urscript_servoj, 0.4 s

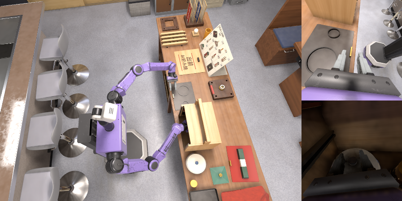R joints 52 4 116 65 -24 49 50, 720 63 77, 91 24 -34, 26 -96 2, 46. L joints 99 56 48 52 136 99 -144, 558 407 86, 3 -76 -64, -100 -4 0, 36. Torso joints 695. Base. Camera 349 -366 1602, 0 41 -91, 100 -8 -4
servoj([0.9113, 0.0635, 2.0198, 1.1345, -0.4153, 0.8577, 0.8724]) # right
rq_move(130) # right
servoj([1.7243, 0.9826, 0.8442, 0.9017, 2.3713, 1.7284, -2.5075]) # left
rq_move(158) # left
set_torso([0.695])
set_base([0.000, 0.000, 0.0000])

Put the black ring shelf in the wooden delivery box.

servoj([0.8181, 0.1862, 1.9793, 1.4641, -0.5191, 1.0819, 0.8331]) # right
servoj([1.7312, 0.9920, 0.8465, 0.9166, 2.3725, 1.7181, -2.5044]) # left
set_torso([0.694])
set_base([0.000, 0.000, 0.0004])
